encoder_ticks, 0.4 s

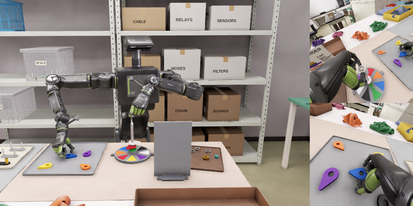R joints 68 97 -103 111 40 -20 85, 393 -452 12, 17 33 -93, 89 -46 0, 31, tips 16 15 108, 16 78 107, 6 43 74, -10 40 66, -22 39 59. L joints 82 16 -71 103 62 -72 68, 452 -115 223, -16 -34 -93, -91 42 0, 13, tips 18 -27 107, 18 -65 108, 6 -45 63, -10 -43 56, -22 -42 51. Torso joints 392. Base. Camera 1701 -311 642, -93 24 -26, 25 97 0
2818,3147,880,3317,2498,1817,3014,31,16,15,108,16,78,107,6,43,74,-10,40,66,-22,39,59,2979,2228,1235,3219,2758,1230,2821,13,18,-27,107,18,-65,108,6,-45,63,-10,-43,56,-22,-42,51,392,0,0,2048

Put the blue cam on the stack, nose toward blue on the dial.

2818,3131,855,3301,2440,1832,3071,14,17,27,106,17,67,107,6,44,73,-10,40,65,-21,39,59,2947,2235,1217,3226,2725,1251,2823,0,17,-34,104,19,-56,104,6,-45,63,-10,-43,55,-21,-41,51,392,0,0,2048
